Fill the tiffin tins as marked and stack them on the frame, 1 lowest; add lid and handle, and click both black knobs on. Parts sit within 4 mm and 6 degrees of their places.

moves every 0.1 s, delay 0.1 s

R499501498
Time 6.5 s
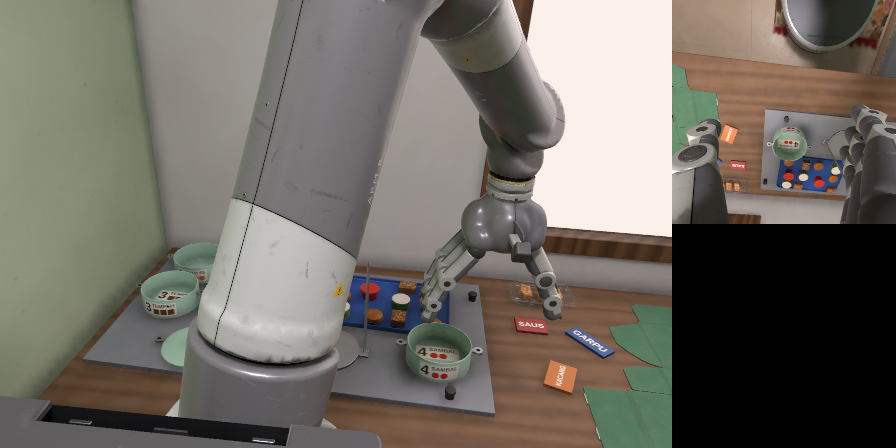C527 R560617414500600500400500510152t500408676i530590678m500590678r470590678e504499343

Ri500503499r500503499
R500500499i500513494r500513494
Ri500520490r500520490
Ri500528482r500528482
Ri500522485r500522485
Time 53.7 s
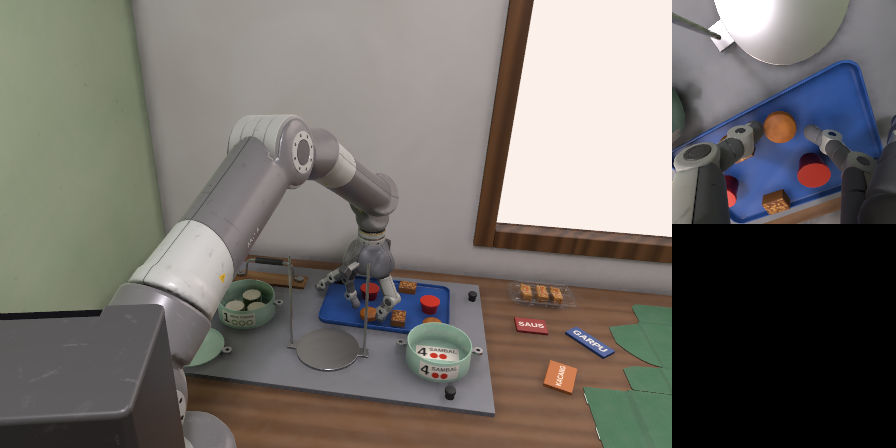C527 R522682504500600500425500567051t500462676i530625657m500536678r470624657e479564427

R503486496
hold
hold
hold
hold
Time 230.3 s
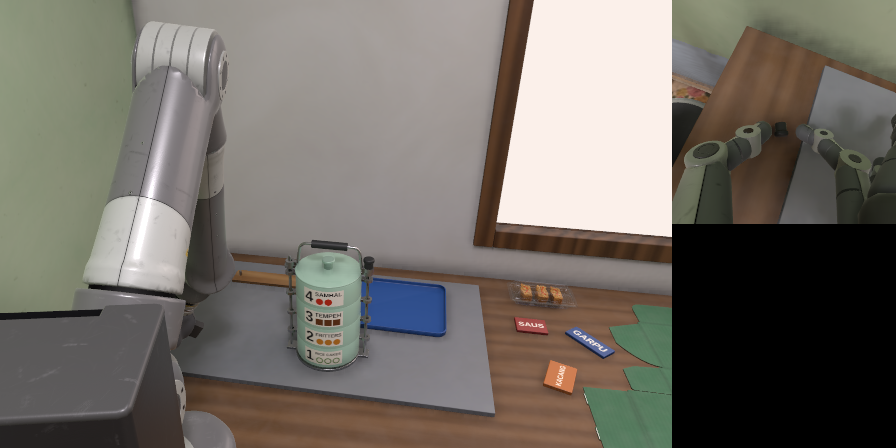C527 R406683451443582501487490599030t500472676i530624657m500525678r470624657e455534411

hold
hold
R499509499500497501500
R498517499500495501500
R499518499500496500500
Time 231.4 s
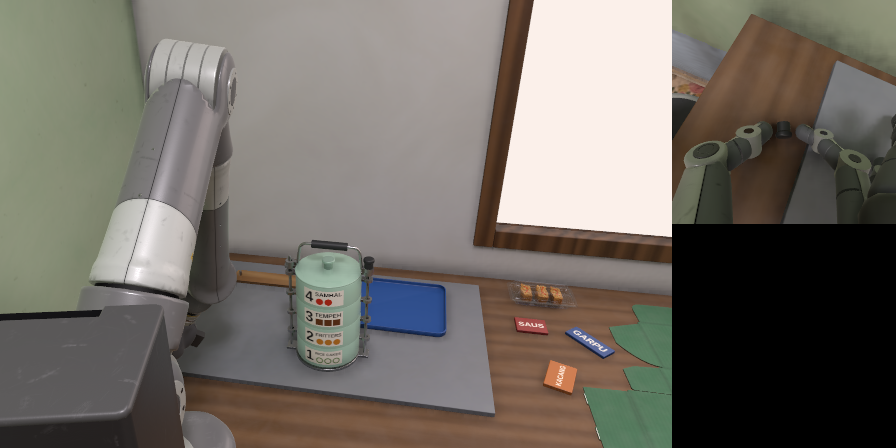C527 R405689450443582497482491598020t500476676i530624657m500519678r470624657e456540416

Rt500505500
Rt500501499i500499501m500496498
Rt500503498i500497503m500492496r500494505
Ri500495505r500493506
Rt500505498i500493506m500492497r500493506
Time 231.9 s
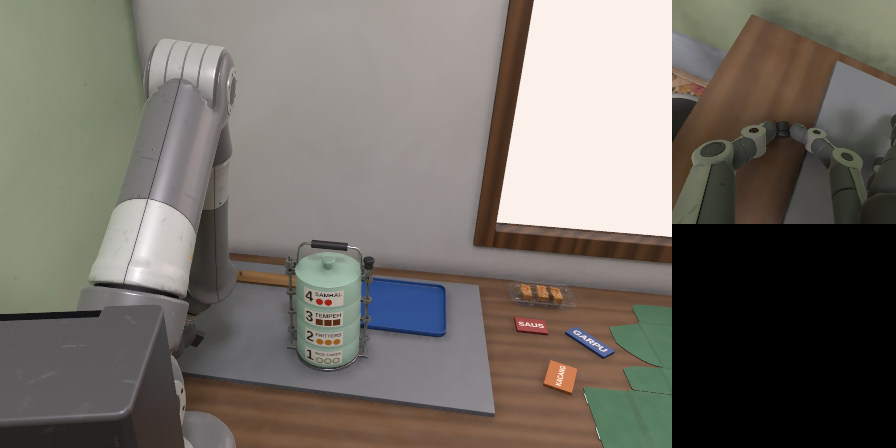C527 R405689450443582497482491598015t500478676i530622659m500517678r470621660e456540416

Ri500492506m500493498r500492506
Ri500492506r500492506
Rt500505499i500492506r500493505
Ri500492505r500493505
Ri500493504
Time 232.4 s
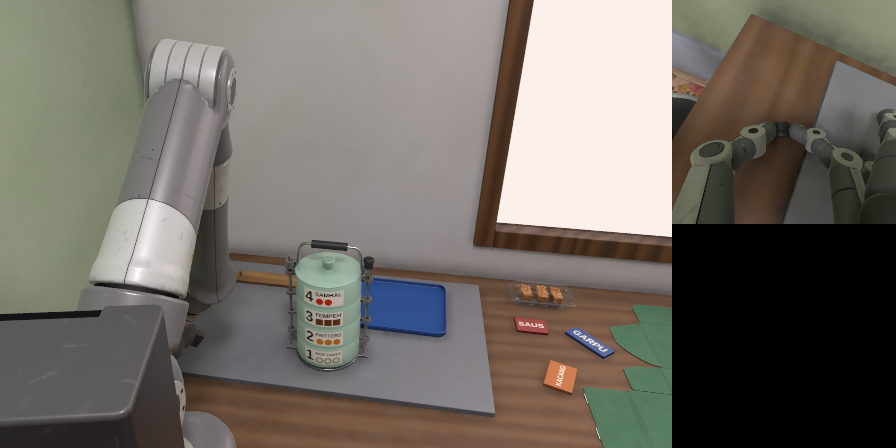C527 R405689451443582498482490598015t500478676i530611668m500517678r470614666e457540416

R501498500
R501489500
R502484501501498497500i500499501
R505485505503495491500t500504499i500501500m500494498
R509488510504492485500i500502499
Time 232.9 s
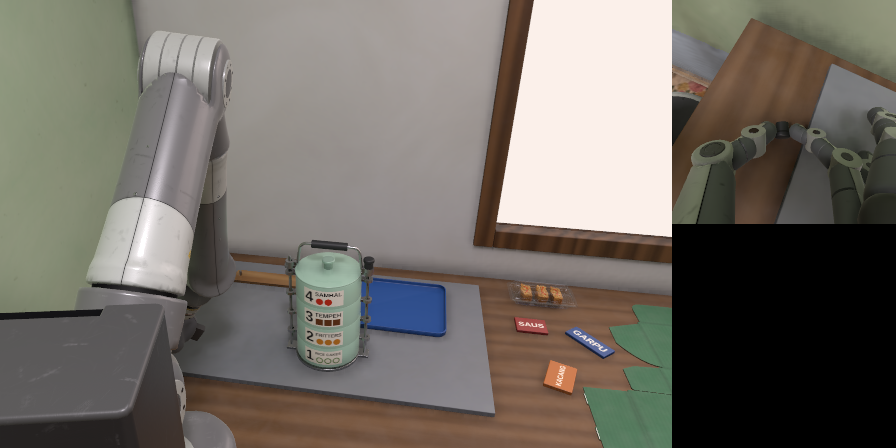C527 R407684452446584498479489597015t500478676i530606670m500517678r470609669e452534411

R512490514506489481500i500503498r500500499
R513491516508487479500r500501499
R514492517509487478500
R515494517510488478500t500505499m500493498
R515496518511488479500i500499501r500499501
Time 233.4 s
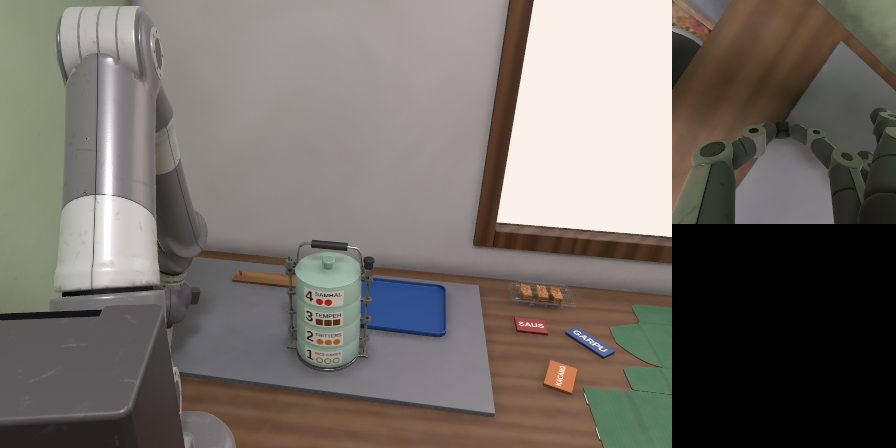C527 R414679460479598503455488589015t500478676i530609668m500517678r470610668e431528402

R516498517512487480500i500498501m500492497r500497502
R516500517514487480500i500497502
R516502516515487480500r500497502
R516503516515487481500
R516505516516488482500
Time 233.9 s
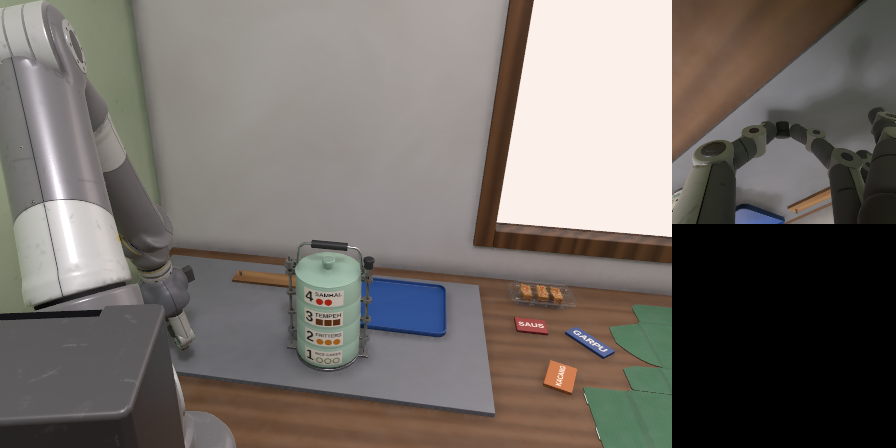C527 R424679472513595529429488570015t500478676i530607670m500517679r470607670e410530395

R517506516518488483500
R517508515518487483500
R517510514518487484500
R514510513517489487500e455548505
R512510509514492490500
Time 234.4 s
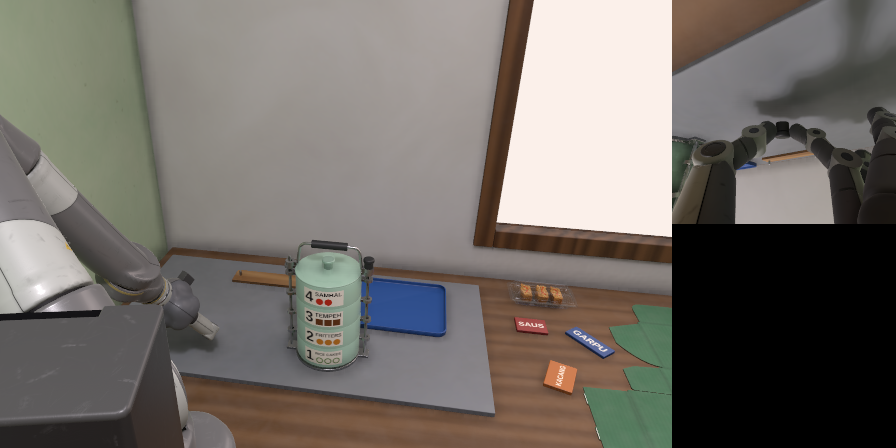C527 R432682481525577558414490550015t500478676i530606670m500517679r470606671e384548392

R509507505509495494500
R504504501504497497500
Rm500493498
Rt500504499i500501499m500494498r500501499
Ri500502499r500503498
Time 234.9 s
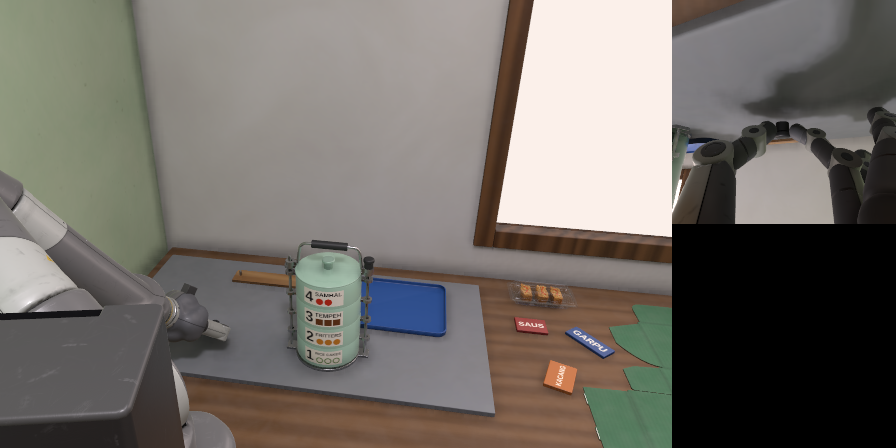C527 R434684484526568568410492543015t500478676i530606670m500517679r470606671e378555393

R500503499i500503498
R500506499r500503498
R500508499
R501507499
R501505498
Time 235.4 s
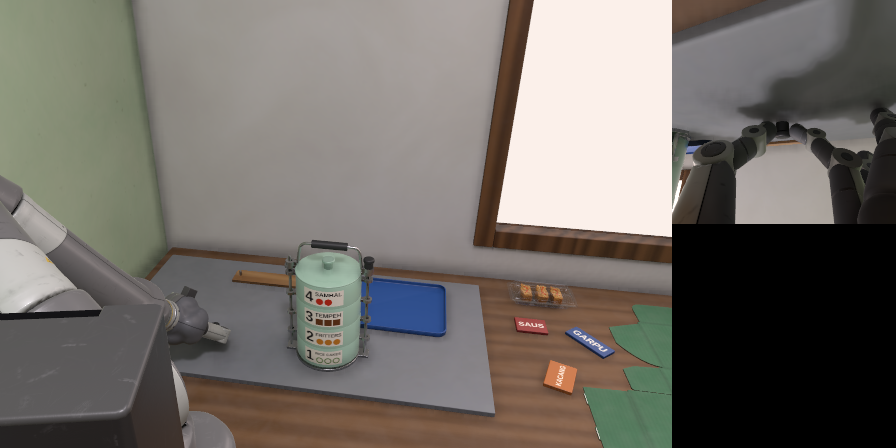C527 R434687484526568568410492543015t500478676i530609668m500517679r470609668e377558394

R500504498
Rt500501500m500496499
Rt500499500m500499500
R500504499t500498500m500501500
Rt500496500m500502499
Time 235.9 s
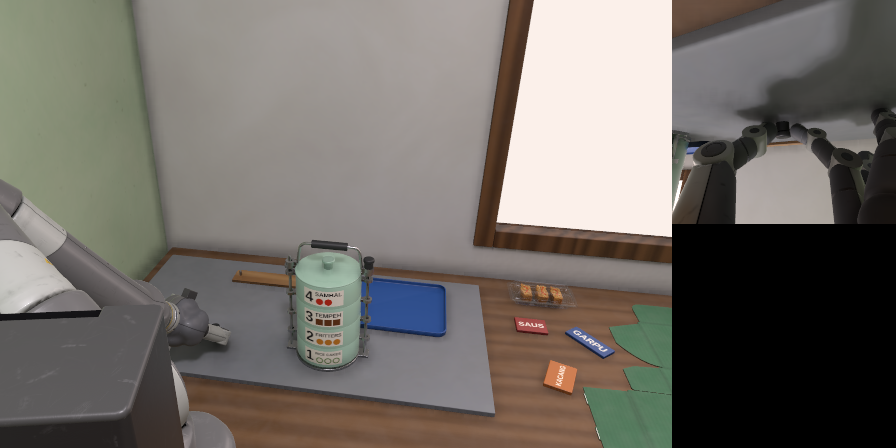C527 R435687484526568569410492543016t500479676i530610668m500518679r470610668e377558394

Rt500495500m500503499
Rt500490500i500504497m500509499r500504497
Rt500488501i500510493r500509493
Rt500487501i500512492m500506500r500511492
Rt500486502i500511492r500510493
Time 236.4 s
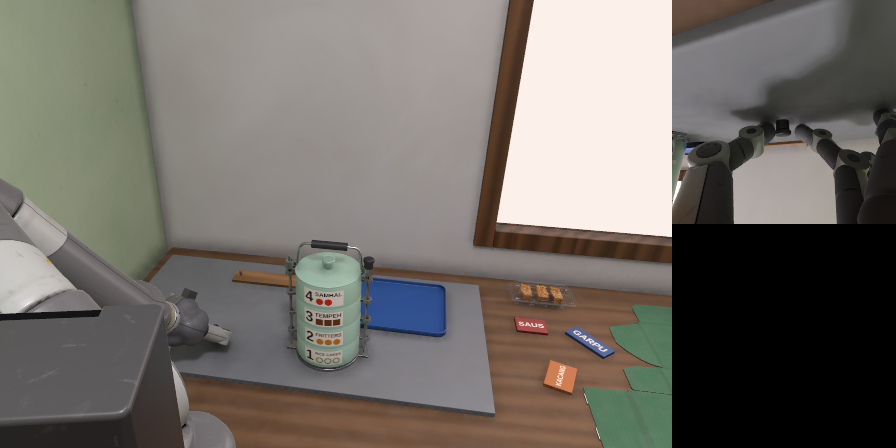C527 R434687484526568569410492542030t500475674i530618662m500527678r470617663e377558394

Rt500487502r500507495
Rt500488503
Rt500488503i500501499r500502498
hold
hold
R503499497498503502500r500503497
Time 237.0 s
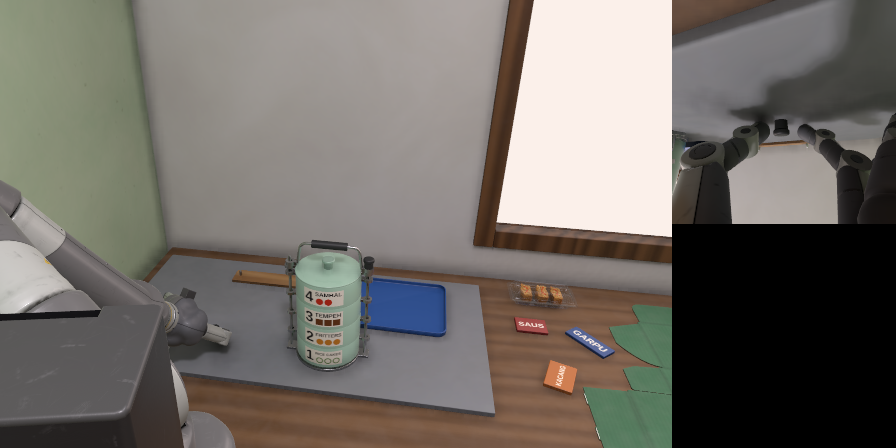C527 R434687484526568569410492542035t500470675i530623658m500528678r470622659e377558393

R503494498496505503500t500489503i500502498
R502493500493507505500
R500493501489510508500t500506500
R500494502486513510500t500509499i500503497
R502493503485515511500t500510498
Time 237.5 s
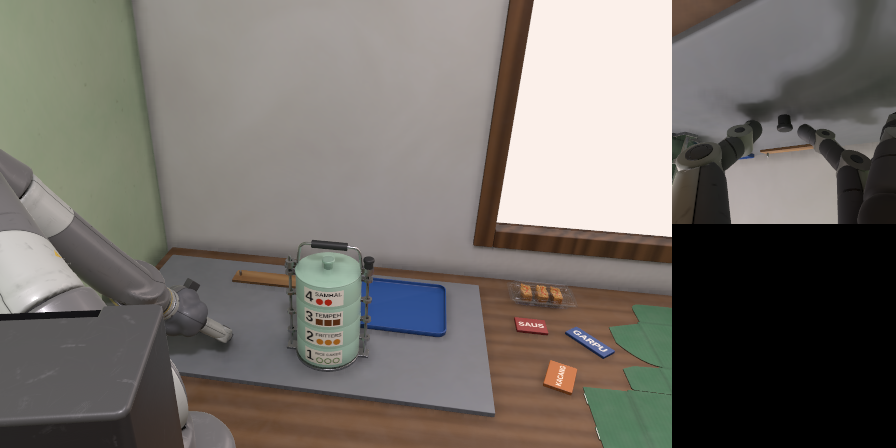C527 R435684484528579555417491555042t500462678i530623659m500528678r470622659e389546396

R502493504485515512500
R502494504486514513500
R503494504486514515500
R503494504487515515500
R503494504488514516500
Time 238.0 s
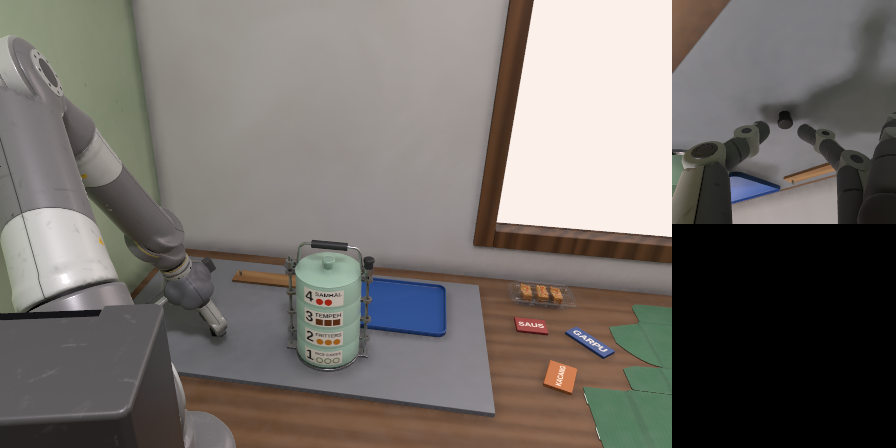C527 R436681486517596521441493580035t500470676i530622659m500528678r470622659e412538406

R502495503489513516500
R503496503491512514500
R502498502493510512500
R501499500496506508500
hold
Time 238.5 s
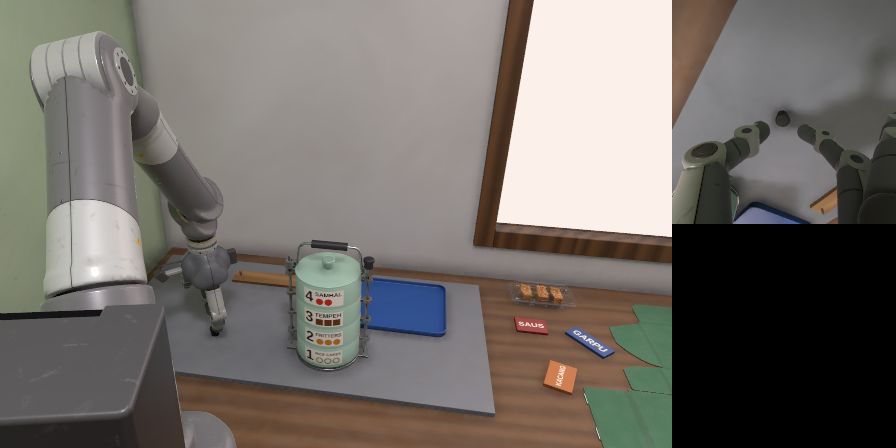C527 R436679487498600504459495591035t500470676i530622659m500528678r470622659e428538413

hold
hold
R500504499500495500500
R500507498500490500500e499510509
R500511498501491500500e499512511
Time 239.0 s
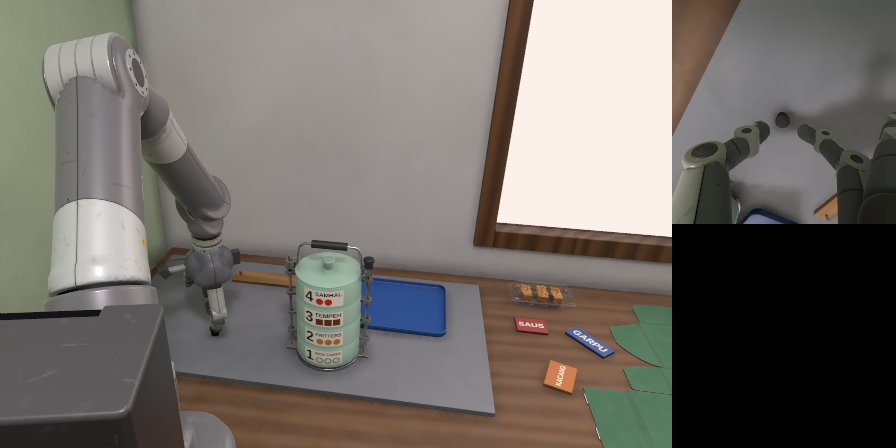C527 R436680487497600504452495588035t500470676i530622659m500528678r470622659e428539414

R499513498501494500500e501513512
R500514498500497500500
R500512499
R500507499
hold
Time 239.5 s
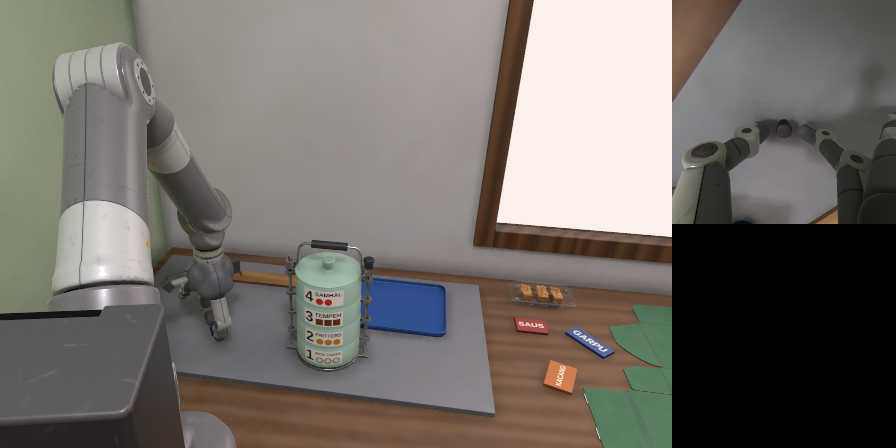C527 R436686487497600504447495585035t500470676i530622659m500528678r470622659e429542417

hold
Rt500504500i500502498m500495500r500502498
Rt500512500m500487500
Rt500512500
Rt500508500m500497499r500503497
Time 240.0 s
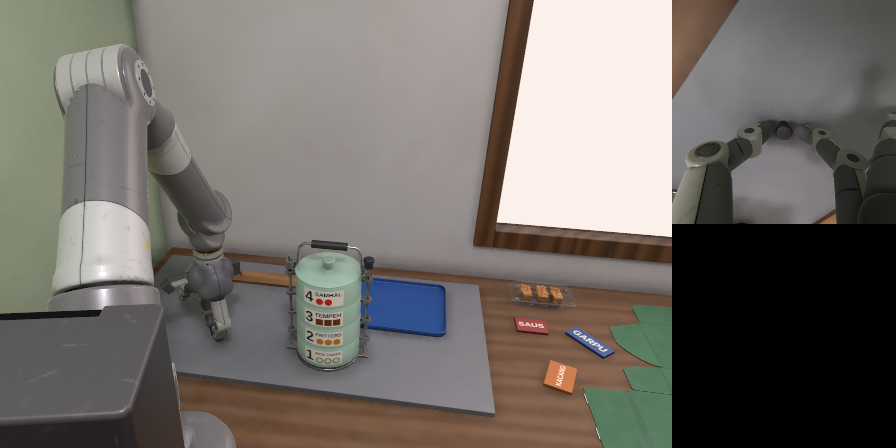C527 R436686487497600504447495585019t500477676i530622660m500519679r470621660e429542417

Rt500502499i500502498m500495498r500502498
R500501499t500505497i500499501m500488495r500499501
Rt500507496i500495504m500483493r500495504
Ri500492506m500485494r500493506
Rt500510497i500491506m500485495r500492506
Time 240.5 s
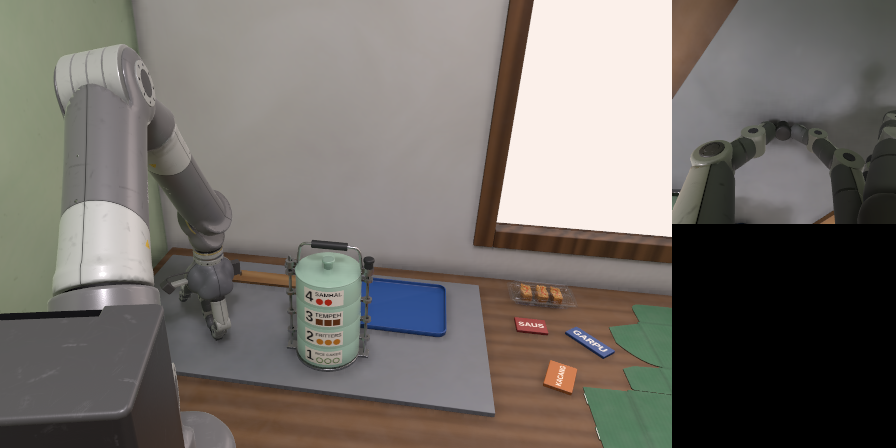C527 R436686487497600504447495585017t500478675i530616664m500518677r470617664e429542417

Ri500492506m500486495r500493505
Ri500492505r500495504
Ri500492505
Ri500496503
R500499499i500495503r500499500
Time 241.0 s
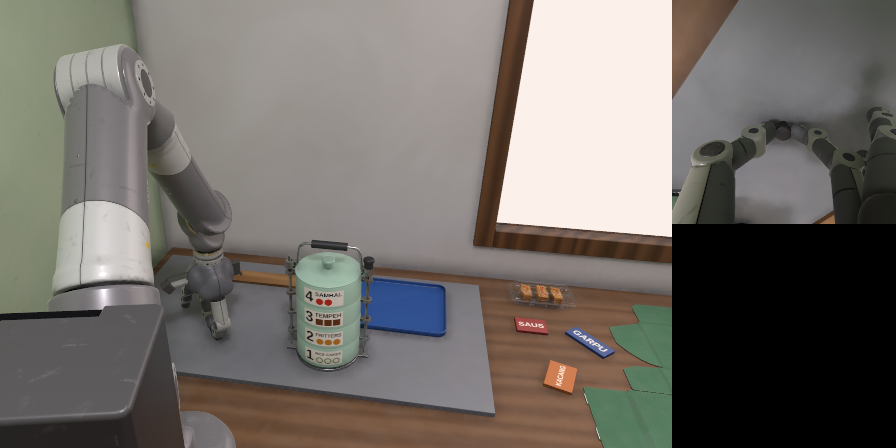C527 R436686487497600504447495585016t500478676i530605672m500518678r470608670e429542417

R502489498500502500500
R504477498500504500500i500502499r500498501
R511465496500510500500r500495503
R518456495500516500500r500494503
R523448494500519500500
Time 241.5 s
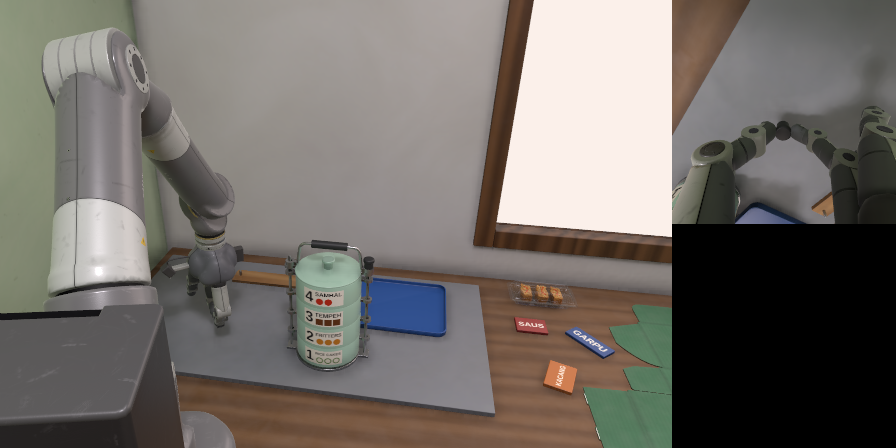C527 R440671486497600505461494592016t500478676i530605672m500518678r470603673e429534409

R526444493500521500500
R529444493499522500500r500496502
R532445492499523499500
R536447492499523499500r500495502
R538449491499522500500
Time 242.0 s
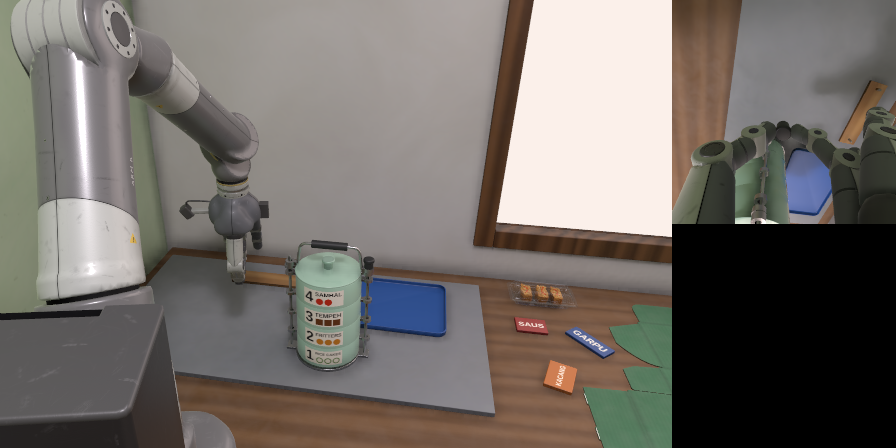C527 R459638482500600506506494600016t500478676i530606672m500518678r470596676e433522394

R542456490499521500500e505497496
R543464490499520500500
R538474491499516500500
R531483492500512499500
R517493495500507499500
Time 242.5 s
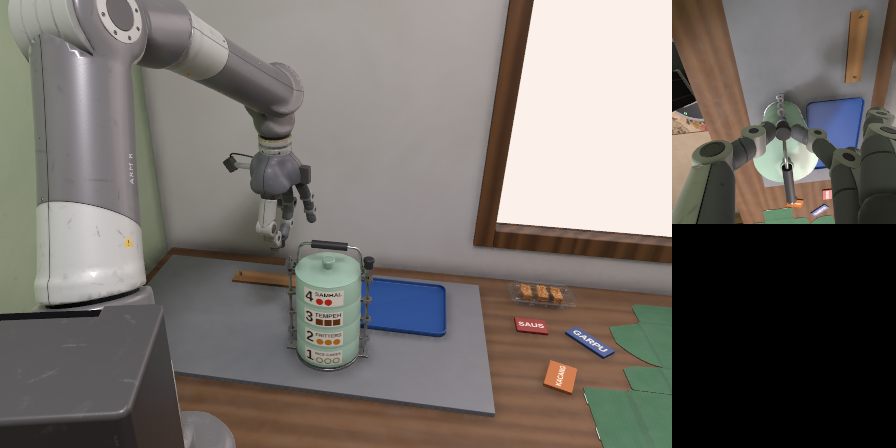C527 R479623478501600505536495593016t500478676i530606672m500518678r470595676e438518388

R505498498
hold
hold
R499508498t500512495i500503498m500482493r500501500
R499516499500500499500t500519492m500472487r500503499
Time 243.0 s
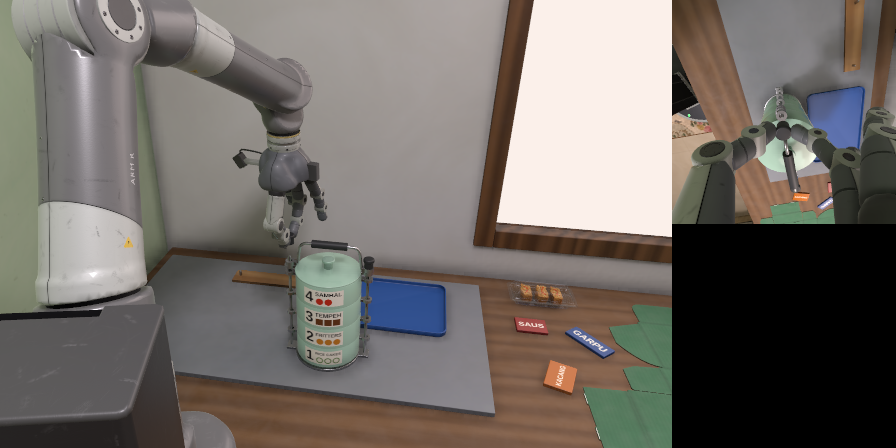C527 R479624478502600505536495593016t500478676i530606671m500518678r470595676e438519389

R499516499t500523489m500466483r500501499
R499511499r500499500
R500508498i500501499
R500508498t500522490r500499501
R500508499
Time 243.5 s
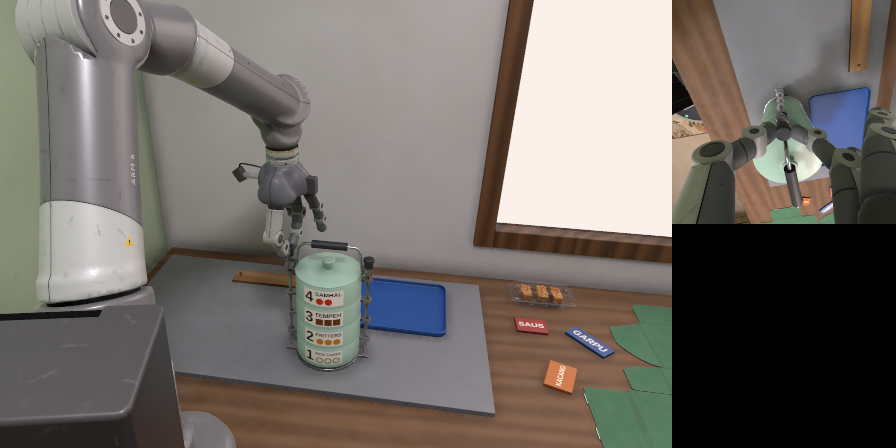C527 R479631479502600505536495593015t500480675i530605672m500517678r470596676e437520391

R500506499
R500504499
hold
hold
R500503498t500526488m500460478
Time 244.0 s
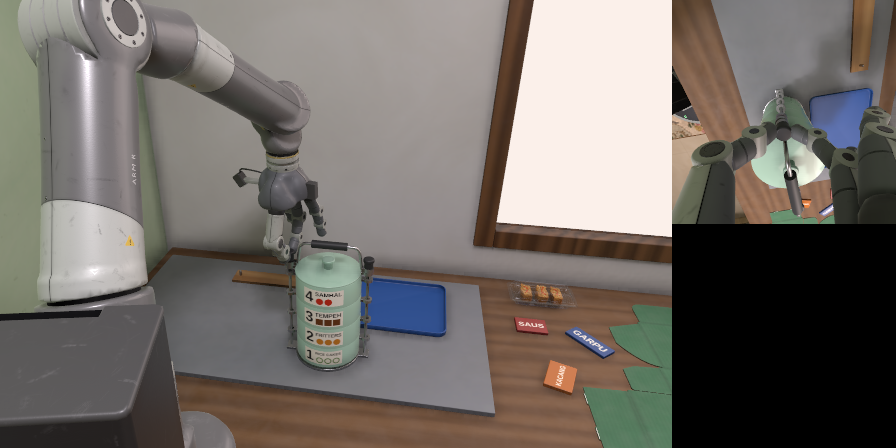C527 R479632479502600505536495593015t500480675i530604673m500517678r470595676e437520392

R500505498t500534482m500450467
R500508499t500535480m500448465
R500511499
R500513499m500448465r500499500
R500515499t500534482m500447464
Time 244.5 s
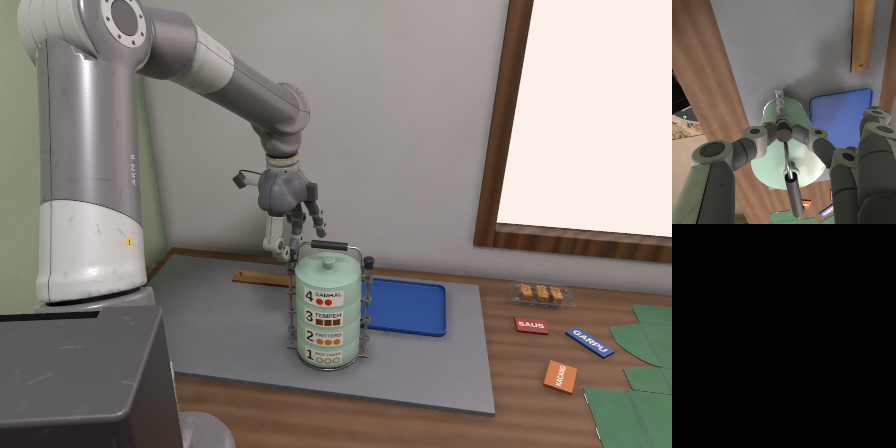C527 R479633478503600506536494593014t500481674i530604673m500518677r470595676e437521393

Ri500504497
R502510500
Rm500455470
hold
Rt500529484m500458472
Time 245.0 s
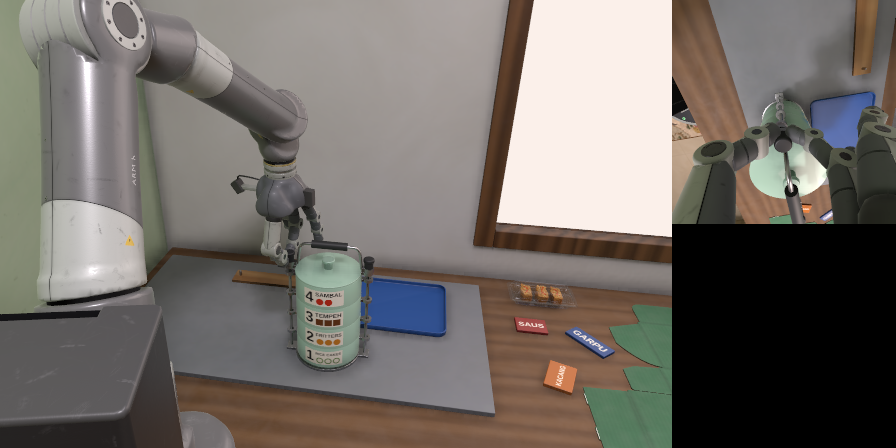C527 R478636479502600505536494593005t500484673i530602674m500512675r470594676e437521394

R506502497t500524488i500505497m500464479r500497501
R506500497t500520492i500503498m500470485r500494502
R506499497t500515495i500501499m500478490r500492503
R506498497t500510497m500485494r500492503
R505499497t500505499m500494498r500496502
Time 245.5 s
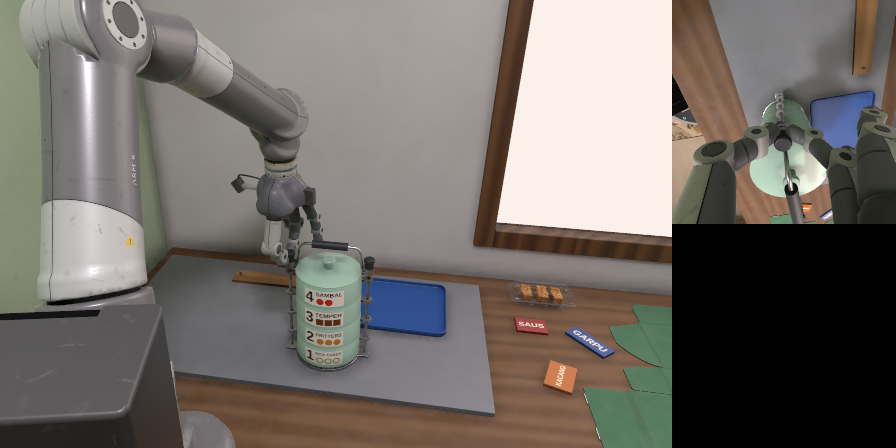C527 R478635479502600505536495593007t500482674i530598676m500513676r470586679e437521393

Rt500503499i500506496m500498499r500502500
Rt500502499i500509495m500499500r500506498
Rt500501499i500511493m500499500r500509496
Rt500501500i500506497m500499500r500507497
Rt500501500i500499501m500499500r500499500
R504501498t500501500i500495503m500500499r500494503
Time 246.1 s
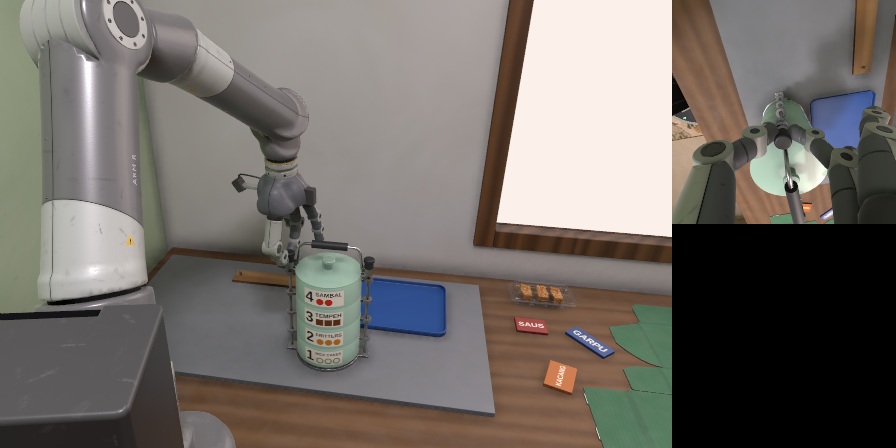C527 R478635479502600505536495593012t500480675i530603673m500515677r470594677e437521393

R503501498t500499500m500502500
Rt500497500m500503500
Rt500496500m500504500
Rt500492500i500510494m500509500r500517492
Rt500492500i500517489r500524488
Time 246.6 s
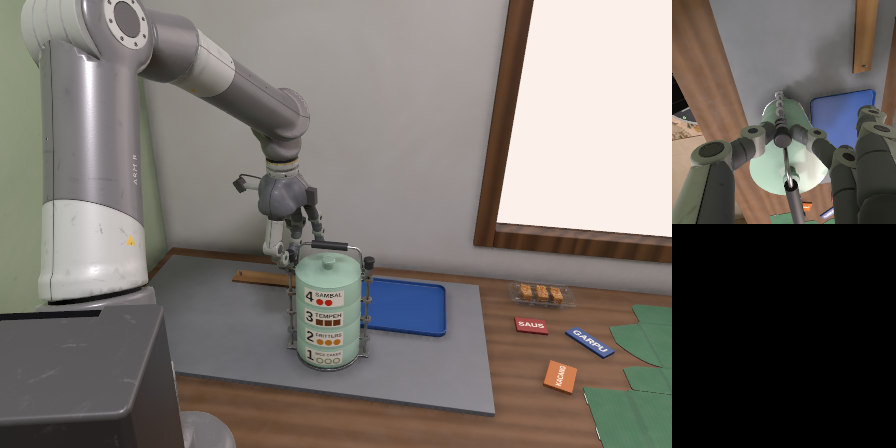C527 R479635479502600505536495593018t500477675i530598676m500518677r470588680e437521393

Rt500496500i500521485m500506501r500521489
Ri500514490r500516490
Ri500506495r500513491
Ri500505496m500501500r500512491
Ri500507494r500508493
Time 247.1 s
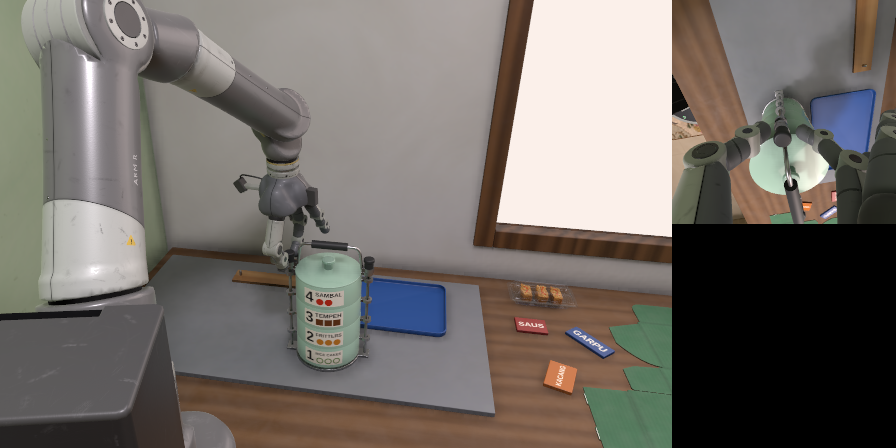C527 R479635479502600505536495593031t500471675i530618663m500526678r470618663e437521393

R500497498
R500493498r500503497
R500492499
R500494499
R500497499r500501499
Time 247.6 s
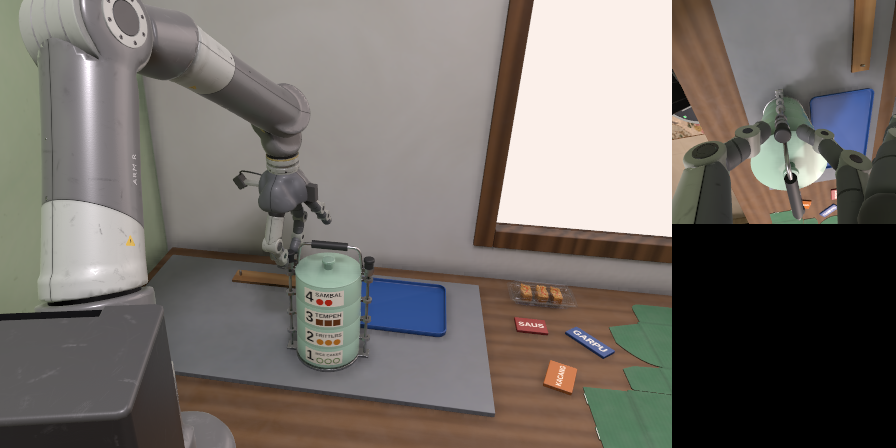C527 R479632479502600505536495593032t500471676i530624657m500526678r470624657e438520392

hold
hold
hold
R500501498
R500501497t500503500m500496500
Rt500511500m500488500
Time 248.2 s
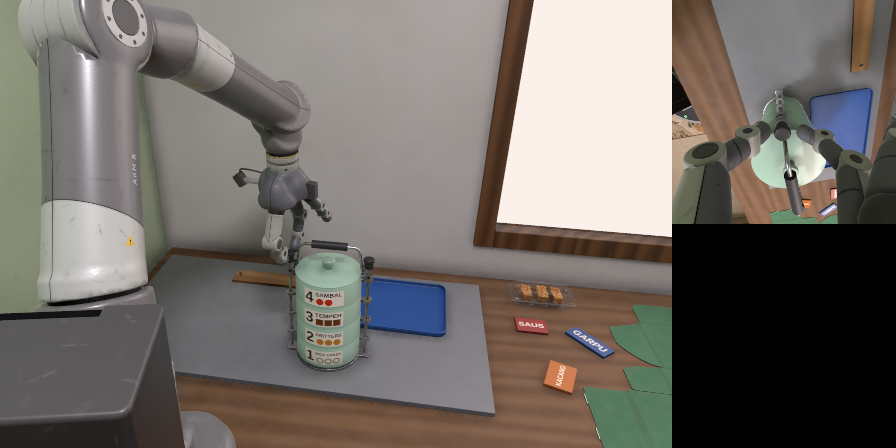C527 R479632478502600505536495593031t500472675i530624657m500526678r470625657e438520392

hold
Rt500505500m500497500
Rt500500499i500499501m500499499r500497503
Ri500497502m500498498r500494505
Rt500502499i500496503m500495498r500493506
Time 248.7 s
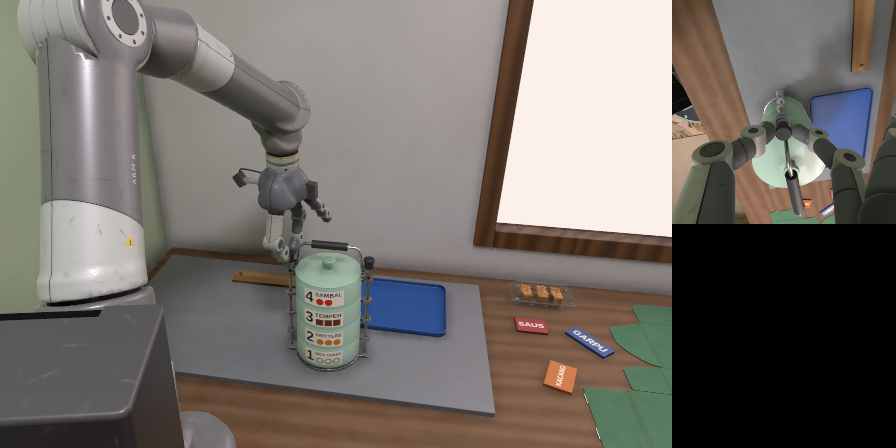C527 R479632478502600505536495593019t500477675i530622659m500519678r470621660e438520392

hold
Ri500495504m500496499r500496503
hold
hold
R500499499i500498502
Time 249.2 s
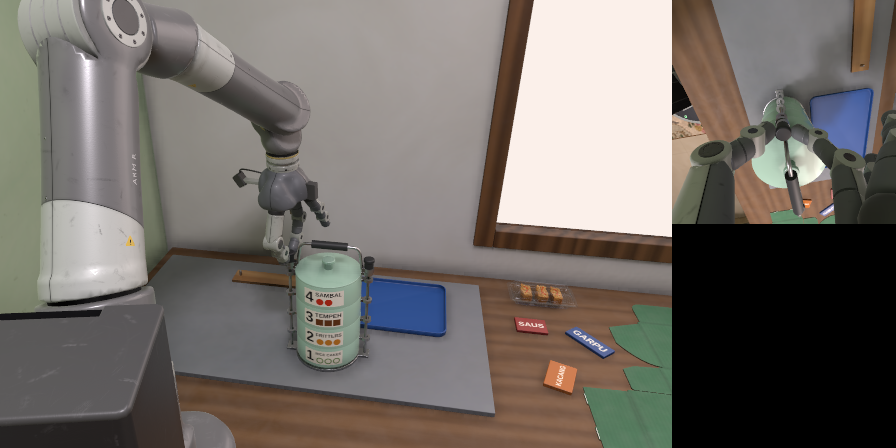C527 R479632478502600505536495593018t500478676i530616664m500519678r470616664e438520392

hold
R500498498
R500497498
Ri500501499
R500499499
hold
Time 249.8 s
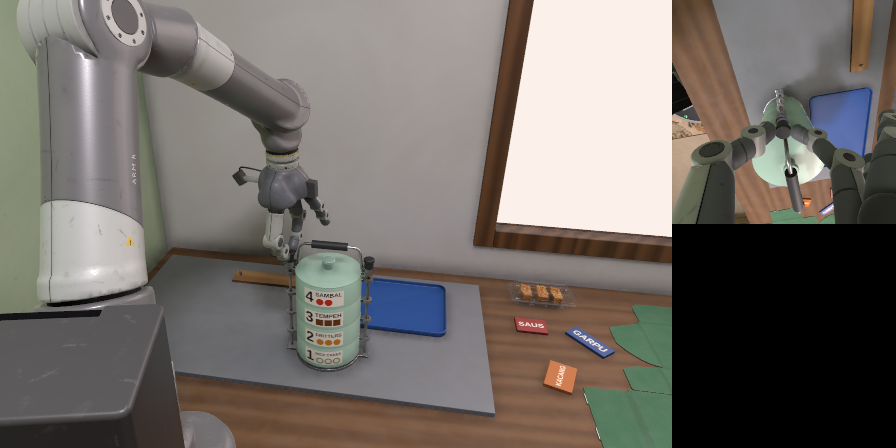C527 R479631478502600505536494593017t500478676i530616664m500518678r470616664e438520391

Ri500499500
hold
hold
R497488498t500501500m500499500
R491478498t500501500i500501500m500501500
R476477497t500496500i500503498m500505500r500502499
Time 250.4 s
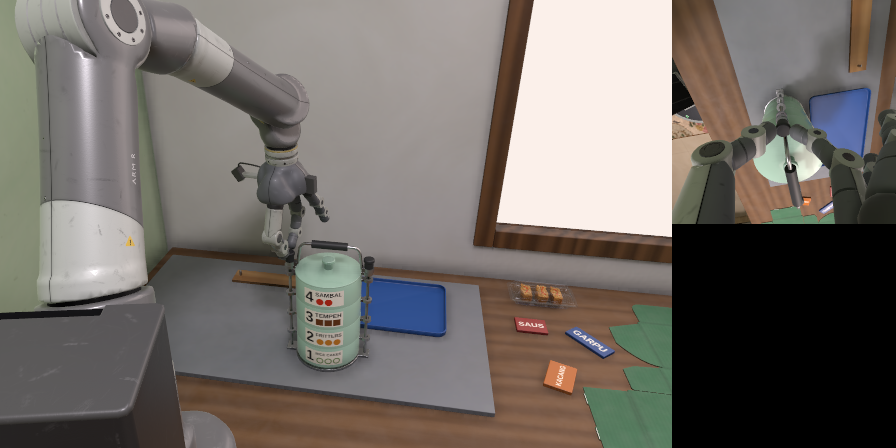C527 R477626478502600505536494593015t500479675i530616664m500517678r470616664e438518388

R461482497t500487500i500505496m500514500r500505496
R452484497t500479500i500506495m500521500r500506495
R450485496t500477500i500506495m500524500r500506495e483500495
R453486496
R456487497t500490500i500503498r500503498
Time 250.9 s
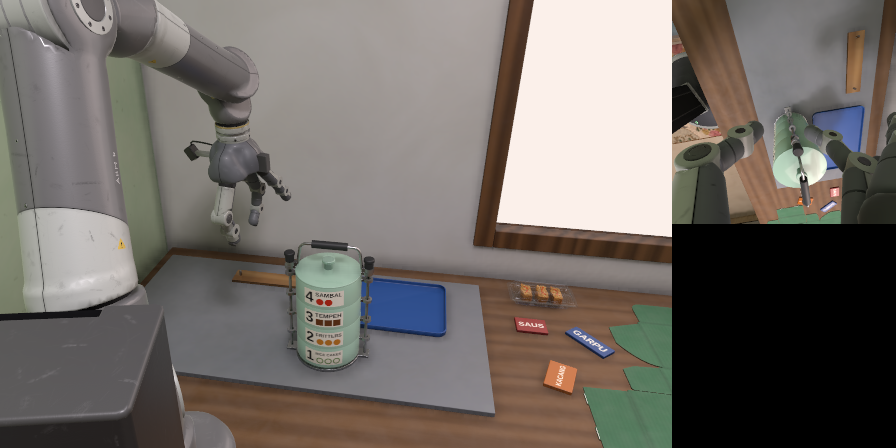C527 R453617476503600505536494593062t500457676i530623658m500542678r470624658e433515378

R465490497
R474493497
R486496498r500501499
hold
hold
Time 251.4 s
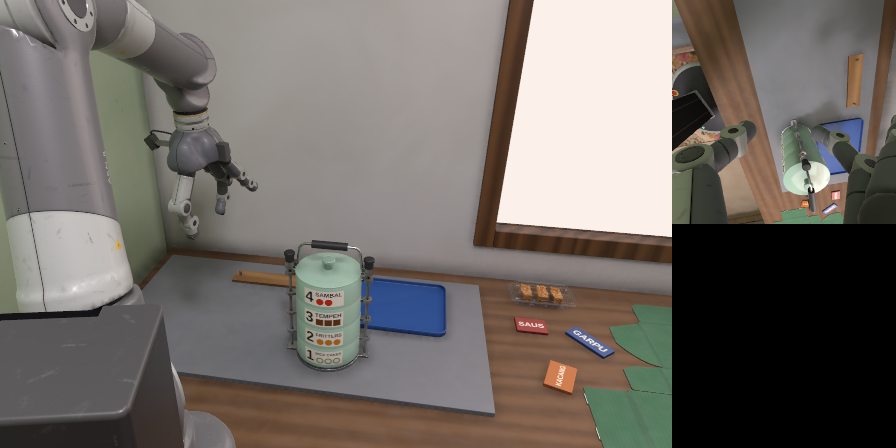C527 R441613476503600505536494593070t500453676i530625657m500545678r470623658e431514375

hold
hold
hold
hold
hold
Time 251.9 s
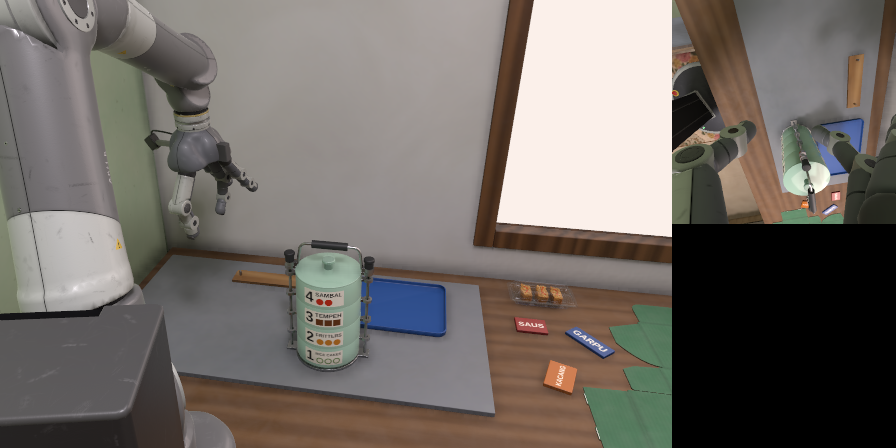C527 R441613476502600505536495593070t500453676i530625657m500545678r470623658e431514375

hold
hold
hold
hold
hold
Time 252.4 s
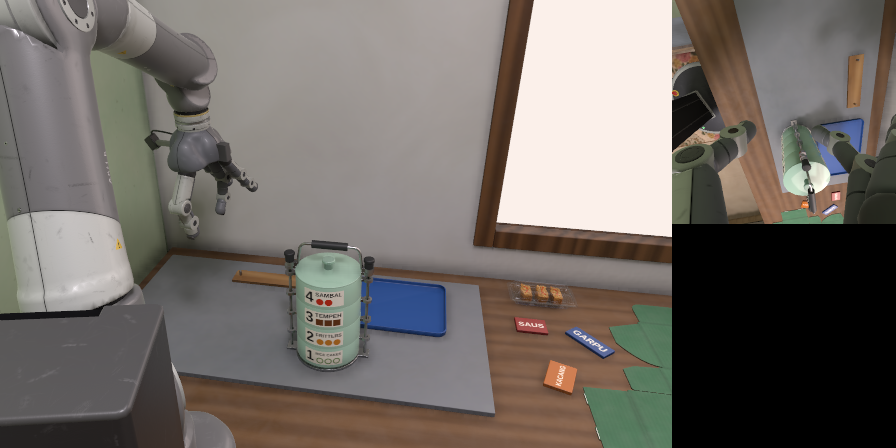C527 R441613476502600505536495593070t500453676i530625657m500545678r470623658e431514375

done
